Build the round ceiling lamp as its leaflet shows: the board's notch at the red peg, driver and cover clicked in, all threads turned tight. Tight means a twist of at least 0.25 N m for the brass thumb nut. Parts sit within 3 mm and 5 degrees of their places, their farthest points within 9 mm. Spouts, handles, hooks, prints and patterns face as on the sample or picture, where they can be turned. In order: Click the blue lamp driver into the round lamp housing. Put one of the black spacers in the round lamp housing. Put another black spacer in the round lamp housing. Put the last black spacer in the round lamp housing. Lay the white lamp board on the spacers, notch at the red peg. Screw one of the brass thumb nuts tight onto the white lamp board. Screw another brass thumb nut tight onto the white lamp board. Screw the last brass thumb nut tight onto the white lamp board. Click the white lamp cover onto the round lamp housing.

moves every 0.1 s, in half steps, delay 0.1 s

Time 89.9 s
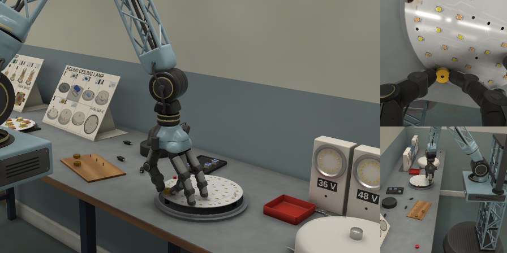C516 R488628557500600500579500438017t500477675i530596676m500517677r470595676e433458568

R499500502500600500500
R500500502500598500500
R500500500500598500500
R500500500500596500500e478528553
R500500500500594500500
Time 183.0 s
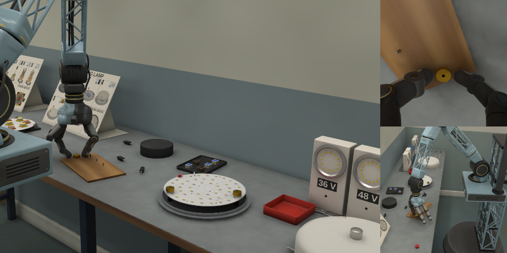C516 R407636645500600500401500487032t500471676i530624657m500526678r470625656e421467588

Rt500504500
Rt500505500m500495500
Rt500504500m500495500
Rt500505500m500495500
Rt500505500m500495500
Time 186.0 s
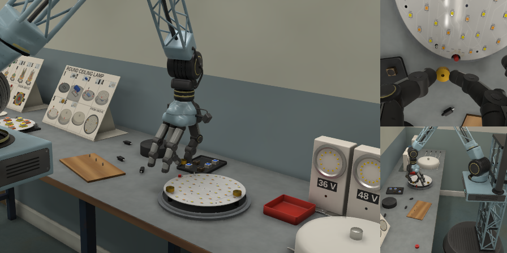C516 R500621596499600500431500428018t500477676i530595677m500518678r470595676e464464529

R538504480500492498500e526520465
R518502491
hold
hold
hold
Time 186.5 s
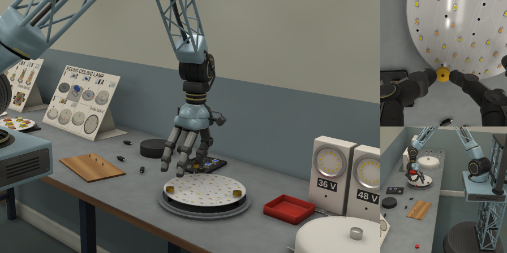C516 R506622592500600500435500424018t500477676i530595677m500518678r470595676e469468522

R498506500501500498500
R497514503
R499516502501500498500
R500514502
R500512502
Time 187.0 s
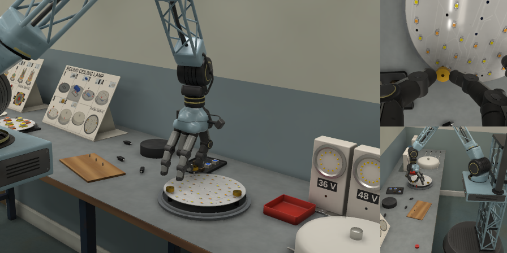C516 R506625593501600501435502424018t500477676i530595677m500518678r470595676e470469523

R500512502
R500514500
R500514498
hold
hold
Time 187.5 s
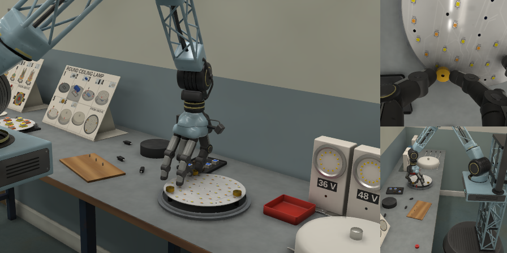C516 R506628593501600501435502424018t500477676i530595677m500518678r470595676e471471524

hold
hold
R500502502500542500500t500509497i500502499m500486495r500502499
R500502502500584502500t500512496i500501499m500482493r500501499
R500500502499602502500
R500502500500604502500r500499500
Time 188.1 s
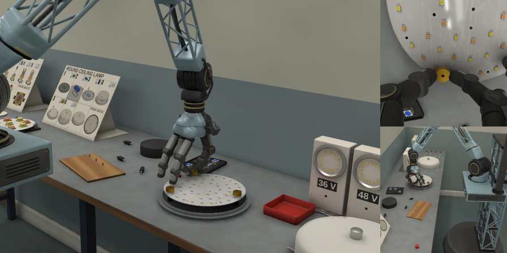C516 R506628593501600501415501447017t500478676i530595676m500518678r470596676e469469528

R500502502500606502500i500499500
R500500500500606502500
R500502500500606502500
R500502500500608500500
R500502500500610500500
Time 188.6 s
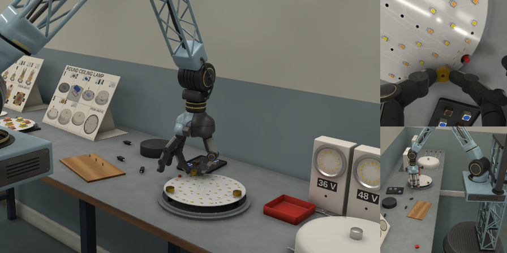C516 R506628593500600501409500542017t500478676i530594676m500518678r470595676e462466540

R500500500500610500500
R502500500500610500500
R502502500500610502500
R500502500500610502500
R502500500500610500500
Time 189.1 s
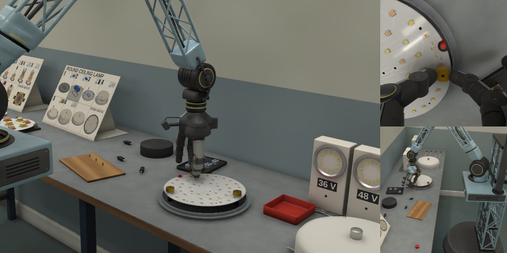C516 R507628593500600501490499599017t500478676i530594676m500518678r470595676e455464552

R500500500498610500500
R500502498500610500500
R500502498500610500500
R500500498500610500500
R500502498500610502500
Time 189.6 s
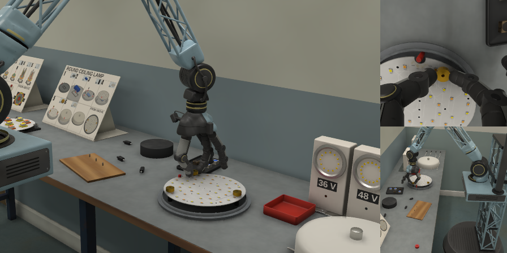C516 R507628593500600500586500551017t500478676i530594676m500518678r470595676e445464566

R500500498500610500500e468510551
R500500498500608500500
R500502498500606500500
R500502498500606500500
R498500500498604500500
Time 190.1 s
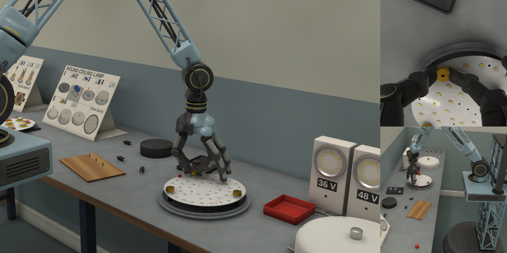C516 R507628592500600501588501453017t500478676i530594676m500517678r470595676e437467578

R498502500498604500500
R498502499500602500500
R500500498500600500500
R498502500500598500500
R500502500500596500500
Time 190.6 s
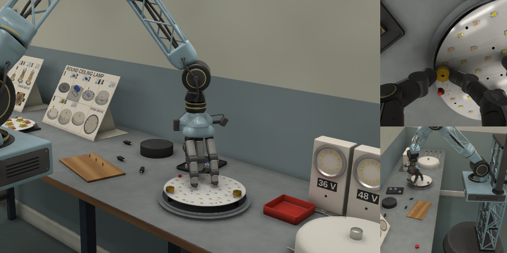C516 R507628592500600500512500401017t500478676i530594676m500517678r470595676e430472590

R498502500500594500500e471530549
R500502500500596502500
R500502500499594502500
R500502500498592500500
R500502500500580500500
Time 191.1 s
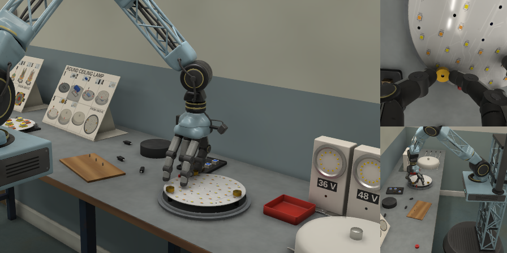C516 R506628592500600501437500422017t500478676i530594676m500517678r470595676e424478600

R500502498500546500500
hold
hold
R500500498500500500500
hold
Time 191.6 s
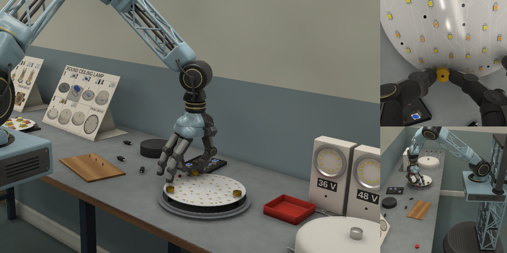C516 R506628592500600500413500451017t500478676i530594676m500517678r470595676e421482604

hold
R500500500t500508498m500489496
R500498500498496500500t500502499m500497499
R500494498500482500500t500499500m500501500
R500490498500466500500
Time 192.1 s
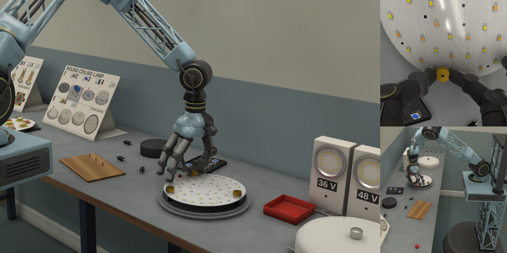C516 R506628593500600500414500450018t500477676i530594676m500518678r470595676e421482604

R500492498500442500500t500499500
R500498500500420500500m500501500e517478471
R502500500500408500500t500496500i500504498m500505500r500504498
R502498500500404500500t500496500i500514493m500506500r500513493
R502498500500404500500i500520489m500505500r500516491
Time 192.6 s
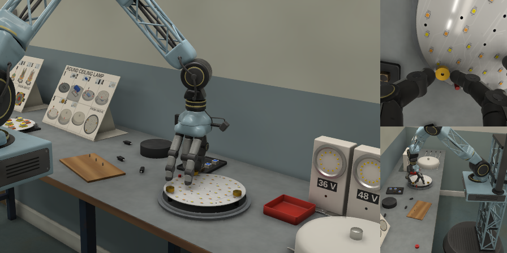C516 R506627592500600500463500407024t500474676i530596675m500521678r470597675e424476597

R502500500500402500500t500499500i500516490m500503500r500520488
R502500501502400500500i500514491r500513492
R502498500502400500500i500510492r500509493
R502498500500402498500i500508494r500507494
R500500502500400498500i500503497r500506495
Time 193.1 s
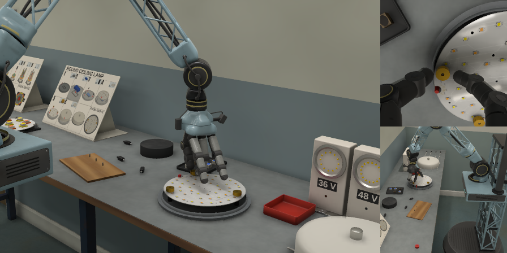C516 R507627592500600500552500415030t500472676i530620661m500525678r470619661e432469585

R500500502500398500500i500505496r500504497
R502498500500396500500i500504496r500502499
R500498502500396500500i500503497
R499500502500396500500
R499500502500394500500
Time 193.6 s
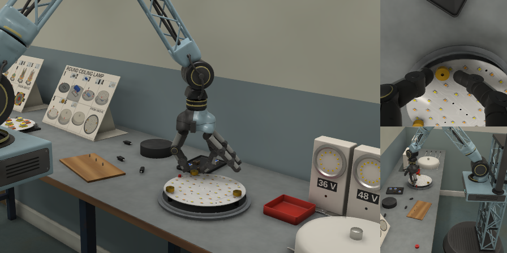C516 R507627593500600500600500495030t500472676i530624657m500525678r470625657e440465573

R500500502500392500500
R500498502500390500500
R500500500500390500500
R498500500500392500500
R498500500500392500500
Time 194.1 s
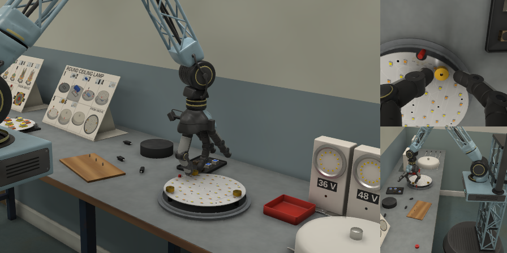C516 R507627593500600500556500583030t500472676i530625657m500525678r470624657e447463561

R498500500500392500500
R498500499500392502500e527502460
R498500499500390502500
R498500500500390500500
R500500498500392500500
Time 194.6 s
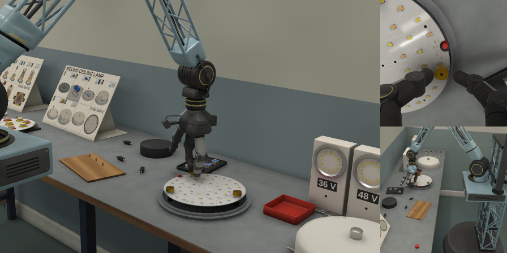C516 R506627594500600500458500591030t500472676i530625657m500525678r470624657e455463550

R498500499500392500500
R500500498500392500500
R500500498500394500500
R500500498500396500500
R500502498500396500500
